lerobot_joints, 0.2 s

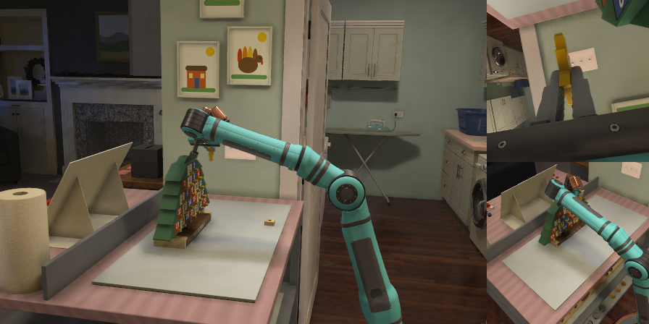R joints -10 12 60 -61 102 77, 759 -67 345, 10 -85 -52, 99 12 0, 10. Base. Camera 71 1576 638, 31 -93 -19, -95 -32 2
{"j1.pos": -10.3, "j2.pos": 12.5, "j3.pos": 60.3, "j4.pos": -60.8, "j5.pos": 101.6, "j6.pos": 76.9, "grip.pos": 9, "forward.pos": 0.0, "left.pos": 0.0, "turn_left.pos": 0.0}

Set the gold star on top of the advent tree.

{"j1.pos": -11.8, "j2.pos": 22.1, "j3.pos": 42.8, "j4.pos": -62.5, "j5.pos": 106.8, "j6.pos": 70.5, "grip.pos": 5, "forward.pos": 0.0, "left.pos": 0.0, "turn_left.pos": 0.0}
